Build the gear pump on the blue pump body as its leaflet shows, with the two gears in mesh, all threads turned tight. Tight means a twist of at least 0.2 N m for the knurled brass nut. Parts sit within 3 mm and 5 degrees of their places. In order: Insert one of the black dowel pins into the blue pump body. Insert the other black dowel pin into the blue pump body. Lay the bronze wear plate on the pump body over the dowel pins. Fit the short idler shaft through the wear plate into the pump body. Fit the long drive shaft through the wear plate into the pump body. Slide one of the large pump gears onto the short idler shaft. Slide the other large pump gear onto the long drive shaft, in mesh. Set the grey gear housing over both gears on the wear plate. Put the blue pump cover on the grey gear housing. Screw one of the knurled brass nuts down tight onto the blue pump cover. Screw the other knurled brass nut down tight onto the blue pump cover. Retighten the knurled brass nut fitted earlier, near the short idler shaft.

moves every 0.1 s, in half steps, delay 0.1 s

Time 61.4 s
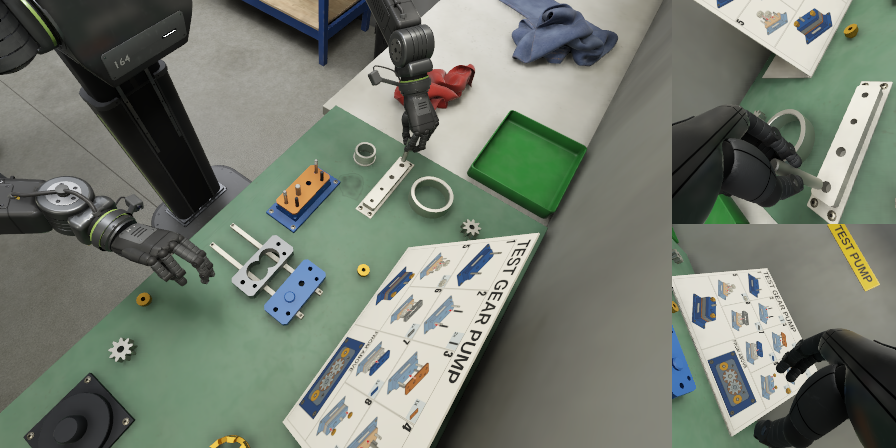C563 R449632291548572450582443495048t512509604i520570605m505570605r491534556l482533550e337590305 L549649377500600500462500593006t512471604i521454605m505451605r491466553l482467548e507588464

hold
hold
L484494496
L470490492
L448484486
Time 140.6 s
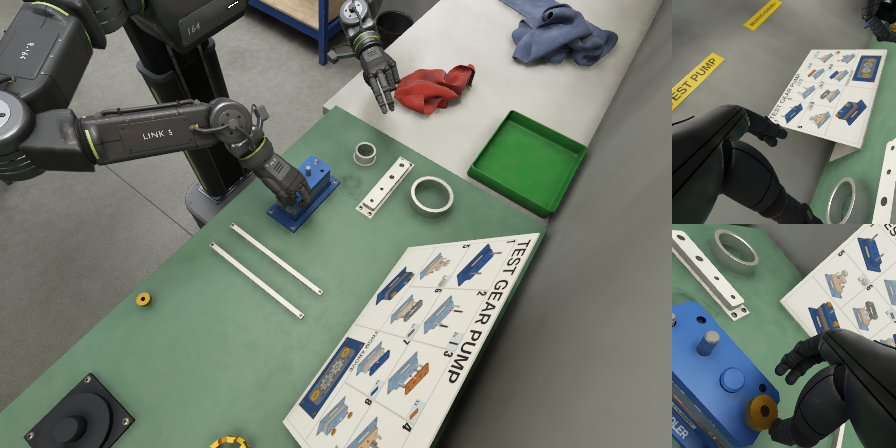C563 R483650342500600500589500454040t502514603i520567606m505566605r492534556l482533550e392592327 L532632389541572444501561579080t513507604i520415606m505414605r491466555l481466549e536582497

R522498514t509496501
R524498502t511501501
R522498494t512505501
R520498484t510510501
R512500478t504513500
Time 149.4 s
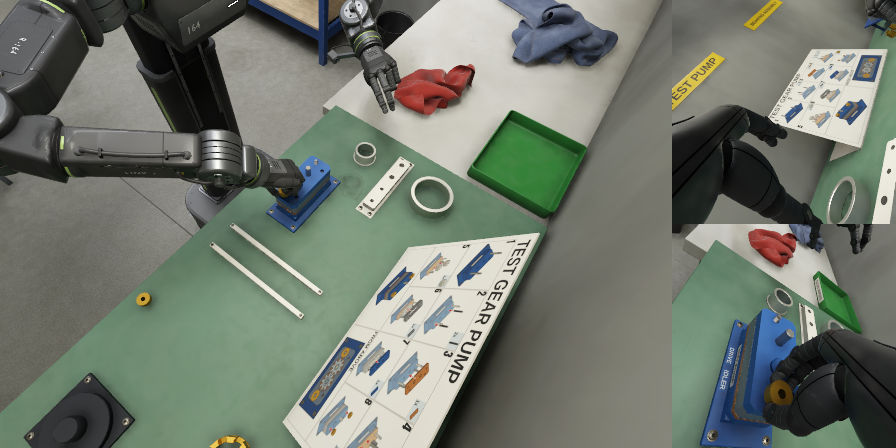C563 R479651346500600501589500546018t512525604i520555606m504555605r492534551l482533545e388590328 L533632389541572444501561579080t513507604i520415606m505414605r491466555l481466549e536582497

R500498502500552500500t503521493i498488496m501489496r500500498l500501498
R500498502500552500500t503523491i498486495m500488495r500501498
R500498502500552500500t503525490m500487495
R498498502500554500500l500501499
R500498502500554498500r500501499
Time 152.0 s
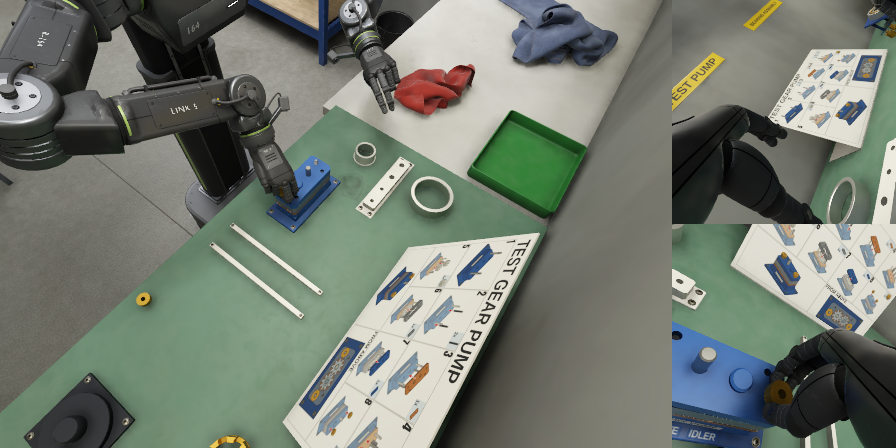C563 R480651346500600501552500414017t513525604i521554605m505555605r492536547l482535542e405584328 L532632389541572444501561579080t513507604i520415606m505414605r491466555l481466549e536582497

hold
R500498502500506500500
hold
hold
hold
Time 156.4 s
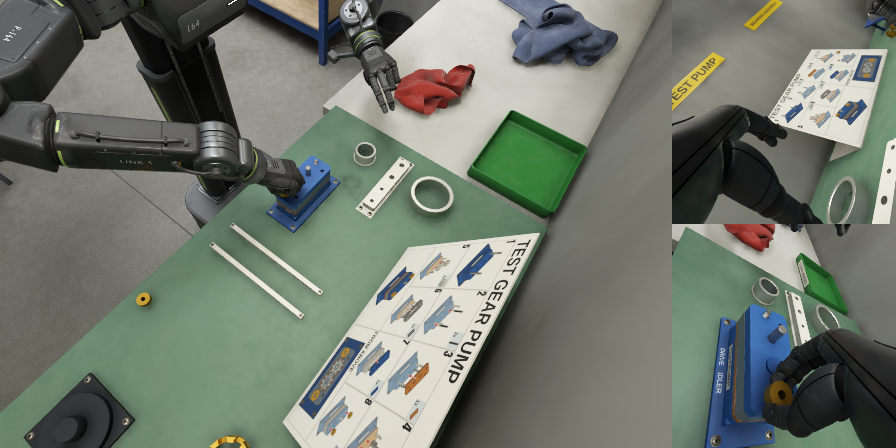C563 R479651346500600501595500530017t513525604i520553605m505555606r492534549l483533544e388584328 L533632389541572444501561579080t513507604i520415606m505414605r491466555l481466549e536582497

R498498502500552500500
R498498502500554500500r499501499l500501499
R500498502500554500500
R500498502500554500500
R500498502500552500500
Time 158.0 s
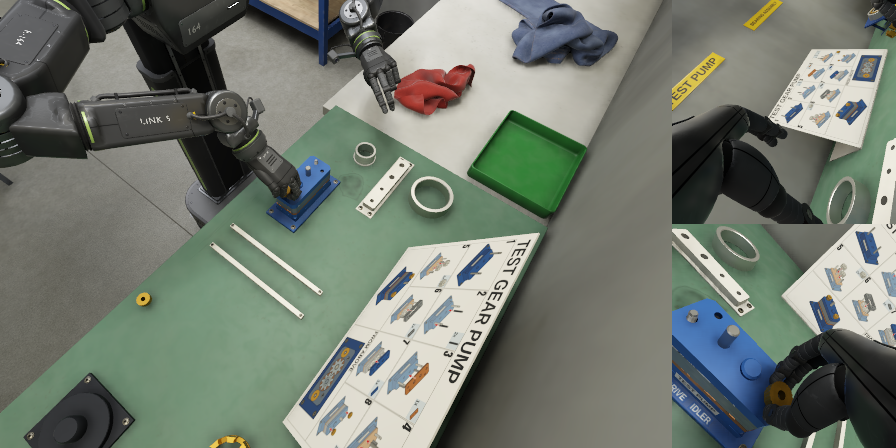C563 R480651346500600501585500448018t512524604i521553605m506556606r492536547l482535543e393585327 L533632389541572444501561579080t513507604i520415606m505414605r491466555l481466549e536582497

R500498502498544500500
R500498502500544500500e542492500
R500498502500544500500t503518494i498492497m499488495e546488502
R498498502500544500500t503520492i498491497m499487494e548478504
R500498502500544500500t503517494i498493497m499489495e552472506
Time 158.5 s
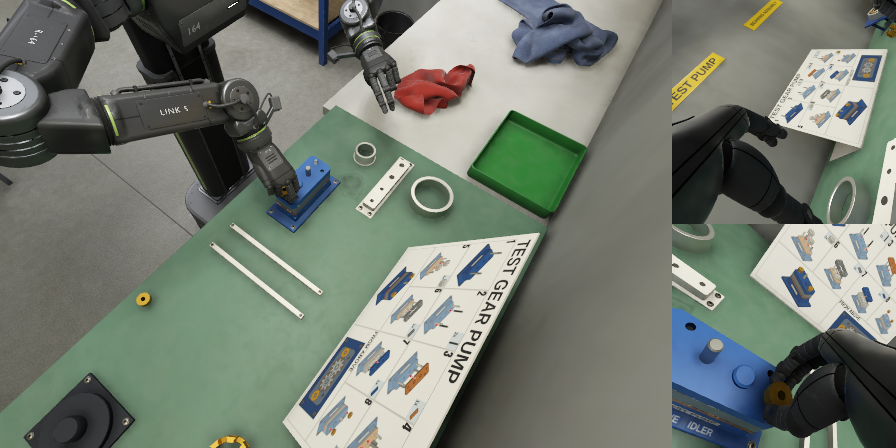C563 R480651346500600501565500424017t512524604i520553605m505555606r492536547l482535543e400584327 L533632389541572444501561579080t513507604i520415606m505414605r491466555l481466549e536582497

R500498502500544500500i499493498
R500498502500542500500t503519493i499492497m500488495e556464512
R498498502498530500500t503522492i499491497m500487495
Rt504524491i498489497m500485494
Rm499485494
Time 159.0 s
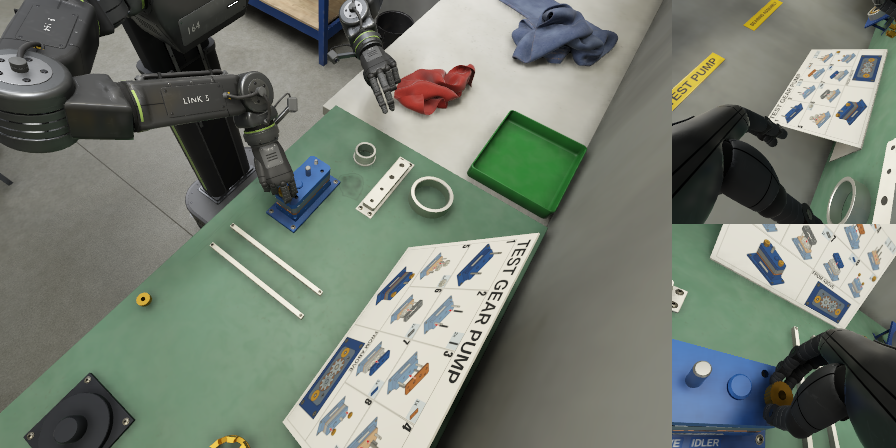C563 R480651346501600500541500409017t512524604i520553605m506555606r492536547l482535543e410579329 L533632389541572444501561579080t513507604i520415606m505414605r491466555l481466549e536582497

Rt503517495i498493498m499489496l500501500
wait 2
Rt501509498i500496499m500494498
Rt499500500i500499500m500499500l500499500
Rt500499500i500501500m500501500
Rt500499500i500501500m500502500
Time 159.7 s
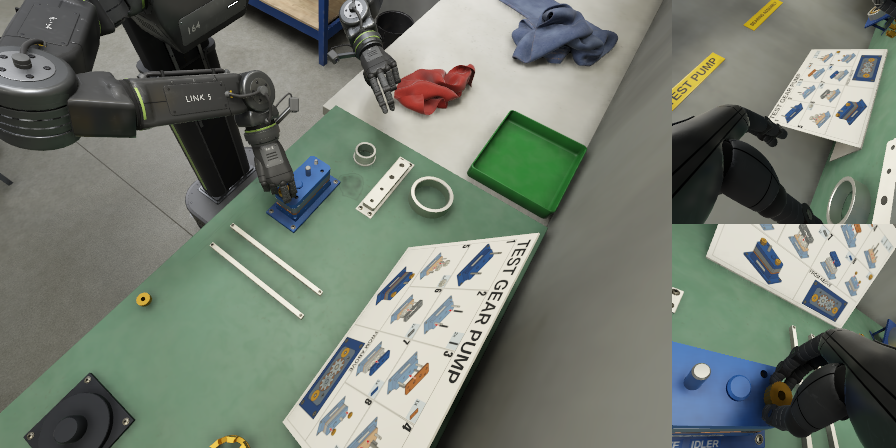C563 R480651346501600500540500408020t512523605i520554606m505556606r491536547l482535543e411578329 L533632389541572444501561579080t513507604i520415606m505414605r491466555l481466549e536582497

Rt500498500i500502500m500502500
Rt500498500i500502500m500502500
Rt500494500i500508500m500506500r500499503l500500502
Ri500507500m500505499l501499503
Rm500503499r500498504l501499505
Rr500499504
Rr500499504
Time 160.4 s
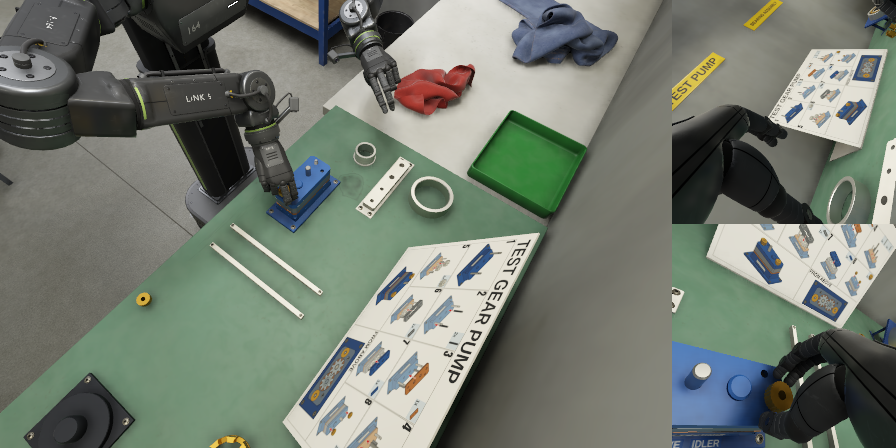C563 R480651346501600500540500408034t512517604i520562606m505563605r492534550l482534546e411578329 L533632389541572444501561579080t513507604i520415606m505414605r491466555l481466549e536582497

Rr500500504l500500501
R498498502500486500500r500500502l500500501e494486502
R498498502500460500500r500500501
R498498502500428500500l500500501
R496498502502400500500e408518490
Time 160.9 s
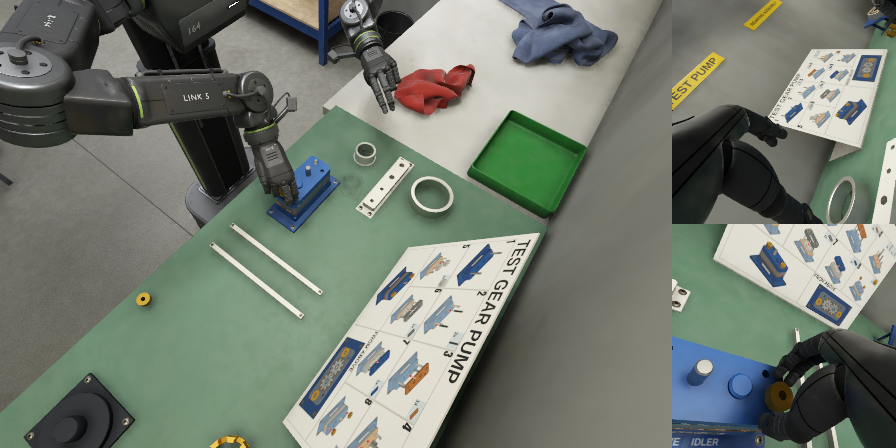C563 R480651346500600500547500412035t512516604i520563606m505563605r492534555l482533549e409576329 L533632389541572444501561579080t513507604i520415606m505414605r491466555l481466549e536582497

R494498500500384500500e396532492
R494498500500376498500l500499501e400534496
R494498498500376498500e420528500
R496498498500380496500
R498496496500386496500e482506502
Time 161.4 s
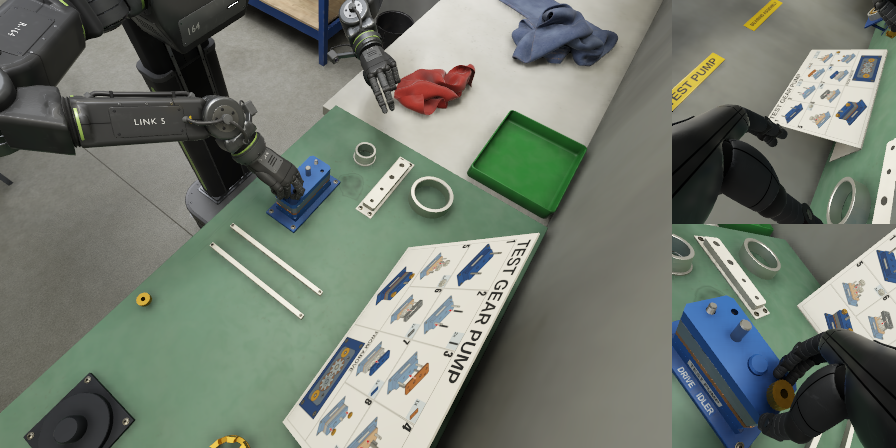C563 R479651346498600500596502473035t512516604i520563606m505563605r492534555l482533550e391581328 L532632389541572444501561579080t513507604i520415606m505414605r491466555l481466549e536582497

R502496496502390496500e500526498
R502494498502396494500t501502500i500498500m500498500
R502496502502422494500t501505500i500495500m500495500
Ri500494500
R500496504502482498500t500505500i500494500m500495500
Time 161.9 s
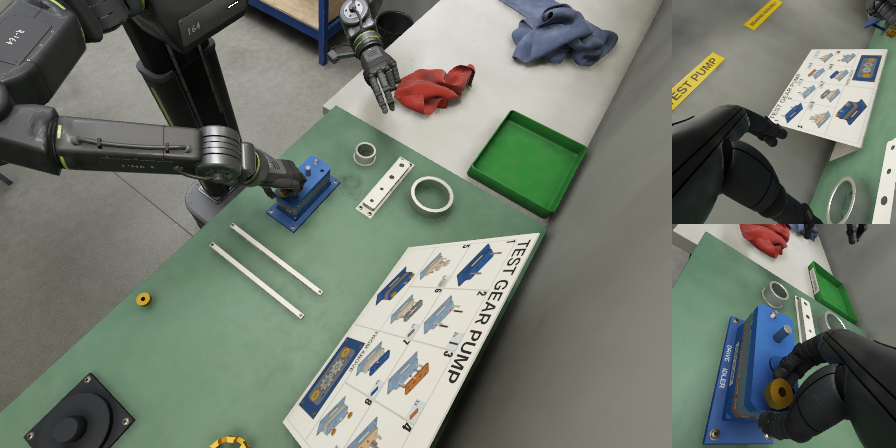C563 R479651345499600500588501547030t513518604i520560606m505561605r492534555l482533550e389585328 L533632389541572444501561579080t513507604i520415606m505414605r491466555l481466549e536582497

R498498502t500504500i500494500m500495500
Rt500504500i500494500m500495500
Rt500504500i500499500m500500499
Rt500504499i499496499m500497499
Rt501514496i498491497m500493497r500501498l501501498
Rt502522491i498486495m499488495r500500497
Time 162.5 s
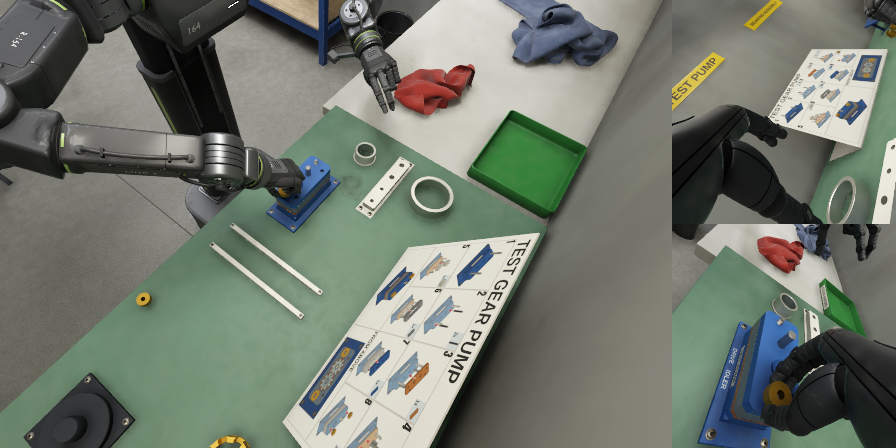C563 R479650345500600501584499554019t513524605i520554606m505556605r492534555l482533550e390586328 L533632389541572444501561579080t513507604i520415606m505414605r491466555l481466549e536582497

Rt502524490i498484494m499486494l501500498
Rt502524490i498484494r500500498l500500498
R500498502500502500500r500500498
R498498502500516500500r500500498l500500498
R498498502498532500500r500500498l501501498
R498498502498544500500
R498498502500550500500r500500498l500500498
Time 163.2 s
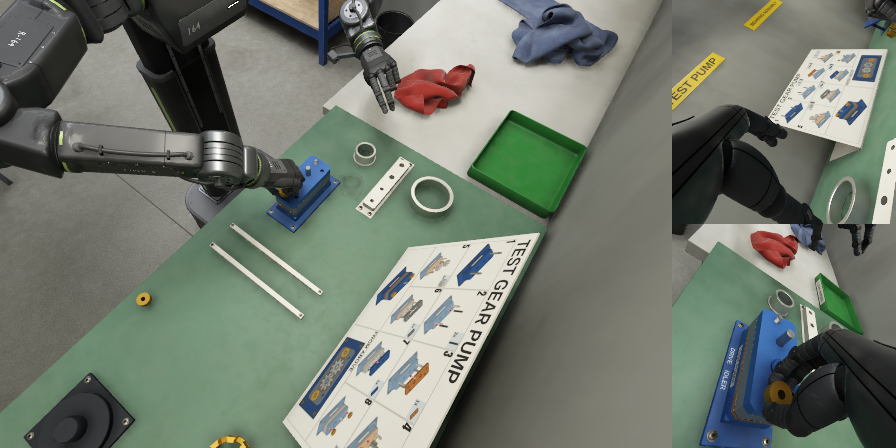C563 R479651346500600501588500547016t513525604i521552605m505555605r492534550l482534546e389586328 L533632389541572444501561579080t513507604i520415606m505414605r491466555l481466549e536582497

R500498502500552500500
R500498502500554500500
R500498502500554500500
R500498502500554498500t503525490i496486495r500501499l500501499
R500498500500552498500
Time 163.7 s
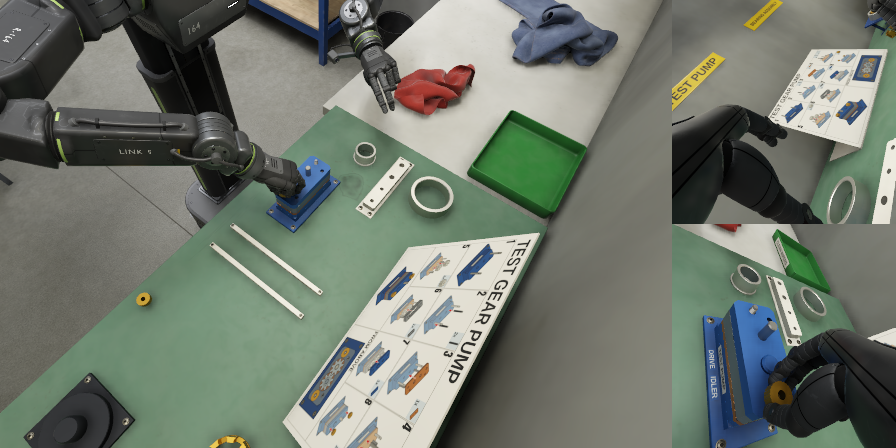C563 R479651346500600500599500511016t512525604i521552605m505555605r492534549l482534544e387584328 L533632389541572444501561579080t513507604i520415606m505414605r491466555l481466549e536582497

R500498500500552498500
R500498500500554500500
R500498500500554500500t505525490r499501499
R498498500500554500500
R498498500500552500500
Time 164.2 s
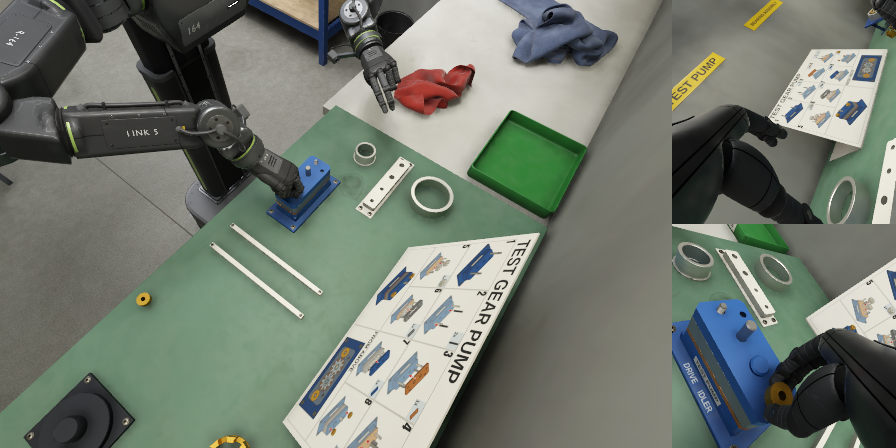C563 R480651346500600500596500473016t511525604i520552605m505555605r492535547l482535543e388586328 L533632389541572444501561579080t513507604i520415606m505414605r491466555l481466549e536582497

R498498500500538500500
hold
hold
hold
Rt508525490r500501500
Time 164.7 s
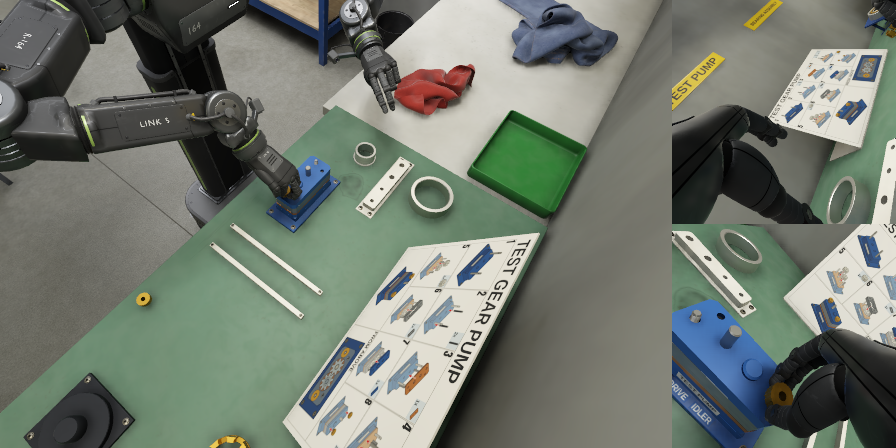C563 R480651346500600500587500451016t510525604i520551605m505555605r491535547l482535543e391587327 L533632389541572444501561579080t513507604i520415606m505414605r491466555l481466549e536582497

hold
Rt505515496i499492498m500492498
Rt500501500i500499500m500499500r500499500
Rt499499500i500501500m500501500
Rt500499499i499501499m500501499
Rt500499499i499502499m500502499
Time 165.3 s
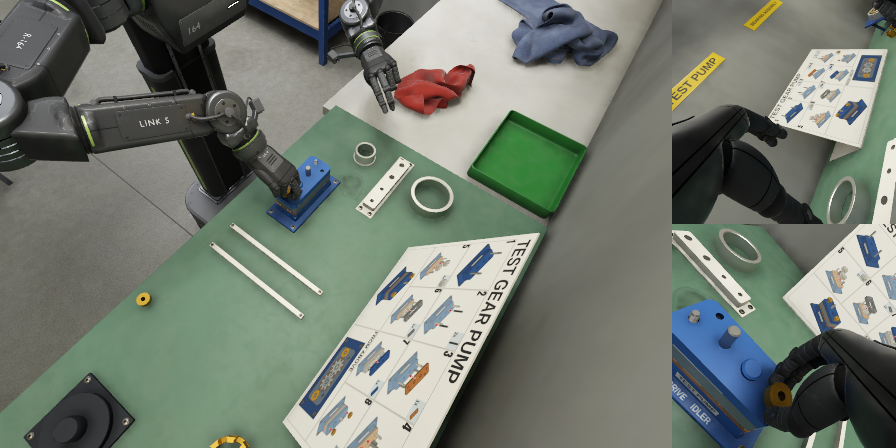C563 R480650346500600500587500451020t510523604i521553606m505557606r491535547l482535543e391587327 L533632389541572444501561579080t513507604i520415606m505414605r491466555l481466549e536582497

Rt500498500i499502500m500502500
Rt501493500i500510500m500507500r500500501l500499502
Rt502494501i500510500m500506501r500499505l500499503
Rm500502500r500499504
Ri500501500l501499504
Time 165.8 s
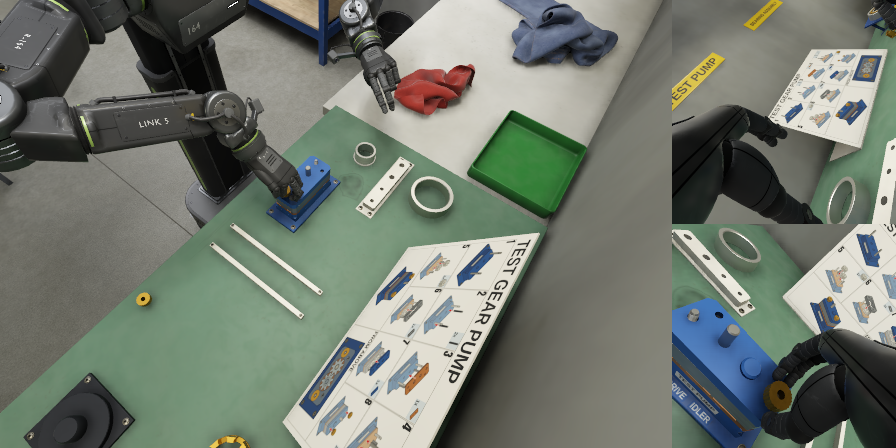C563 R480650346500600500587500451033t511517604i520562605m506563605r491534549l481534545e391587327 L532632389541572444501561579080t513507604i520415606m505414605r491466555l481466549e536582497

R496490500t501499500m500500499r500500502
R490470494i500499500m500501500l501500503e486484502
R474454480500496500500r500500502e460480506
R446450460500492500500r500500502e416484512
R420458438500486500500l500500501
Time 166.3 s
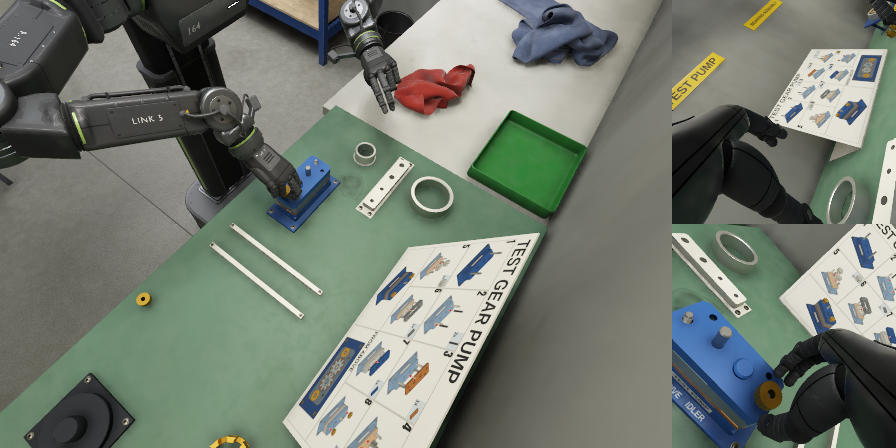C563 R478647344500600500587500451036t512515605i520563605m506564605r492534553l482533549e389585328 L533632389541572444501561579080t513507604i520415606m505414605r491466555l481466549e536582497

R398474418500484500500r500500502
R386494408500482500500r500500501
R382508404500482500500
R382518404500480500500
R384526406498480500500
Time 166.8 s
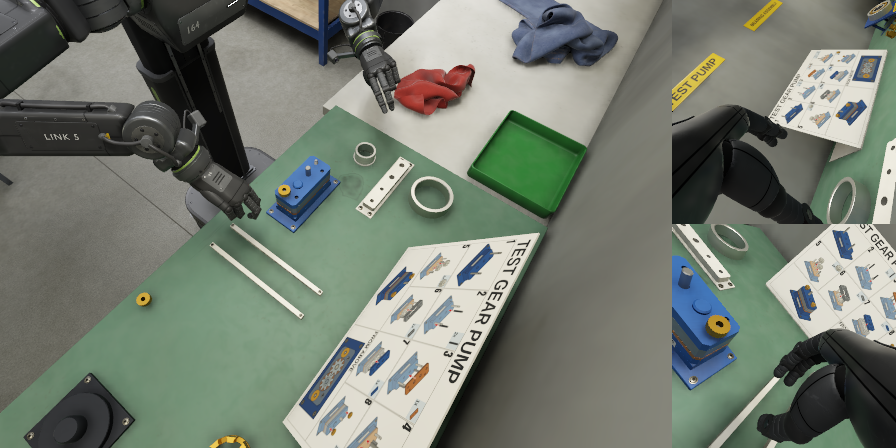C563 R458642328500600501592500462036t512515605i520563605m506564605r492534555l482533550e362588336 L532632389541572444501561579080t513507604i520415606m505414605r491466555l481466549e536582497

R384532406498480500500e430526552
R384536406498482502500e448526542
R386540406498482502500
R388546408498482500500
R394548414498482500500
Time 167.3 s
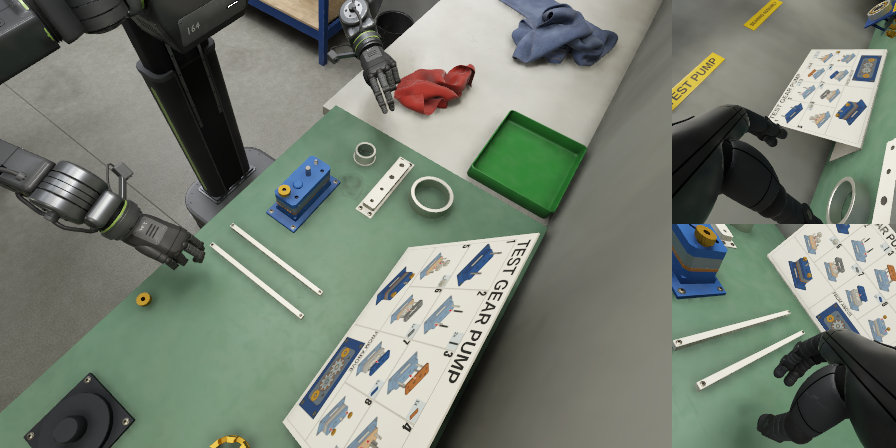C563 R434649307500600501597500475036t512515605i520563605m506564605r492534555l482533550e346594346 L532632389541572444501561579080t513507604i520415606m505414605r491466555l481466549e536582497

R404548424498484500500
R422544440498486502500
R444538458498490502500
R466528476
R484514488
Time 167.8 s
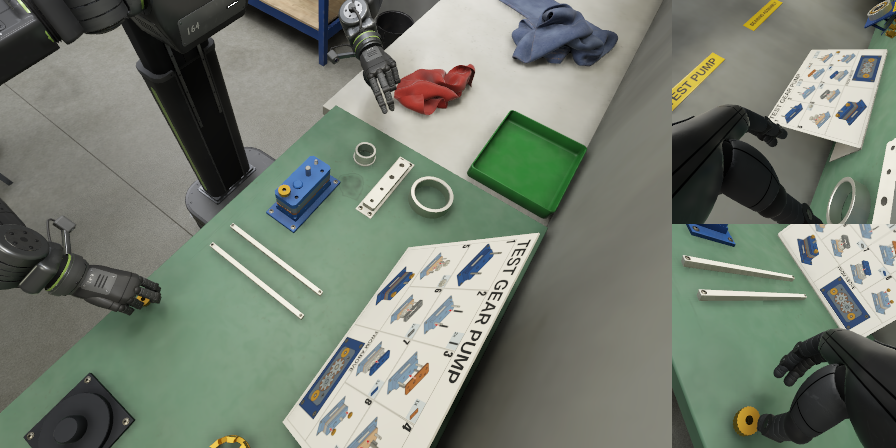C563 R415659292500600501599500486036t512515605i520563605m506564605r492534555l482533550e346594347 L532632389541572444501561579080t513507604i520415606m505414605r491466555l481466549e536582497

hold
R498500502
hold
hold
R498504510
R496510516
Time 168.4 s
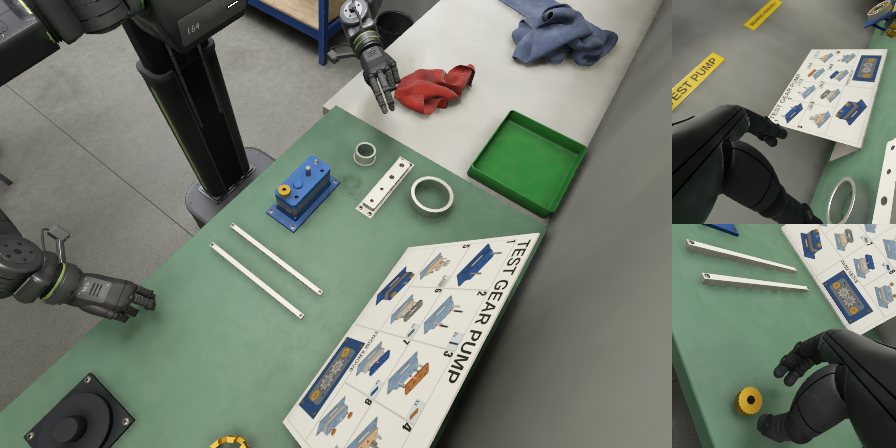C563 R413662290500600500599500486036t512515605i520563605m506564605r492534555l482533550e346594346 L532632389541572444501561579080t513507604i520415606m505414605r491466555l481466549e536582497

R496518520
R494524520498498498500
R496526514
R498526508
R500522504500500500500
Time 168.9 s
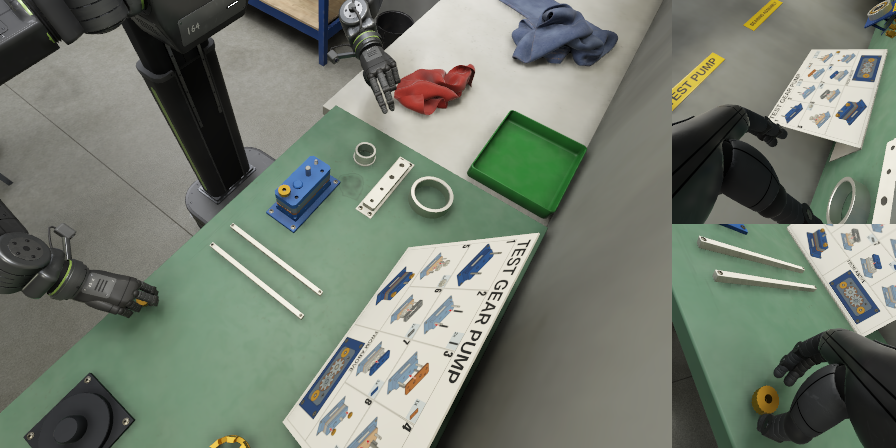C563 R412666293500600500599500487036t512515605i520563605m506564605r492534555l482533550e345595347 L532632389541572444501561579080t513507604i520415606m505414605r491466555l481466549e536582497

R500516502
R500510502
R498506504e506492492
hold
hold
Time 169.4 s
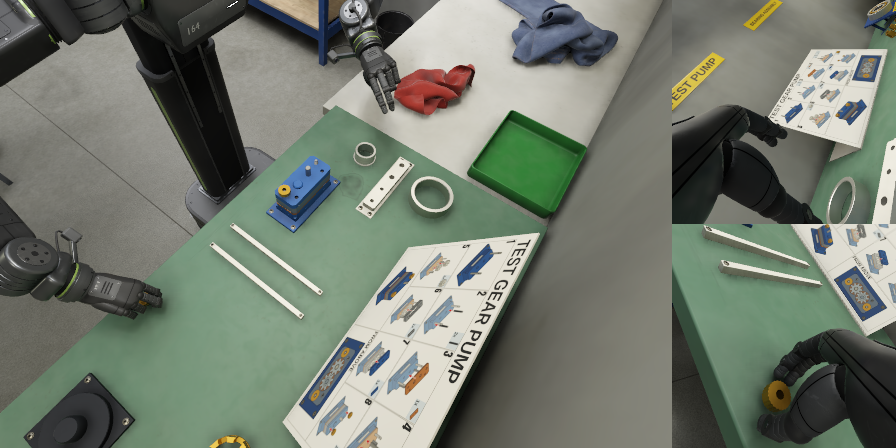C563 R412670293500600500599500487036t512515605i520563605m506564605r492534555l482533550e346594346 L532632389541572444501561579080t513507604i520415606m505414605r491466555l481466549e536582497

R500498502
Rt500503500i500497500m500497500
Rt500505500i500495500m500495500
Rt500505500i500495500m500495500
Rt500505500i500495500m500495500
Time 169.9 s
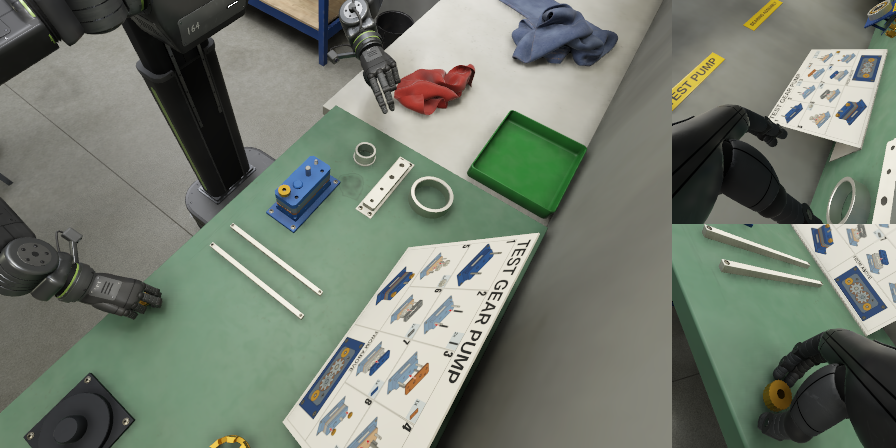C563 R412670293500600500599500487031t512517605i520561605m506561605r492534555l482533550e347594346 L532632389541572444501561579080t513507604i520415606m505414605r491466555l481466549e536582497

Rt500504500i500495500m500495500
Rt500505500i500494500m500495500
Rt500505500i500494500m500495500
Rt500503499i500498499m500499499
Rt501509497i499496498m500497498r500500499l500500499
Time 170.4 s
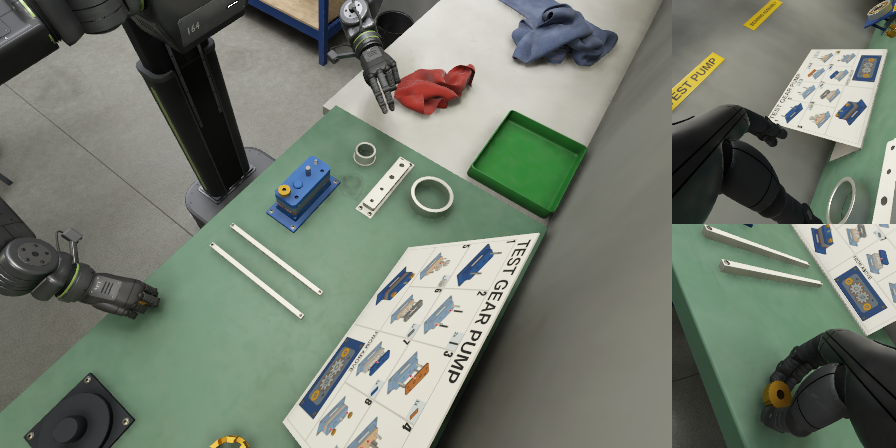C563 R412670293500600500599500487020t512522605i520554606m506555606r492534555l482533550e347594346 L532632389541572444501561579080t513507604i520415606m505414605r491466555l481466549e536582497

Rt502515495i499494497m499495497r500500497l500500498
Rt502516496i499493498m499493498l501500498
R500494502i498492498r500500498l501500498
R500490502t501514496r500500498l501500498
R500486504m500493497r500500498l500500498
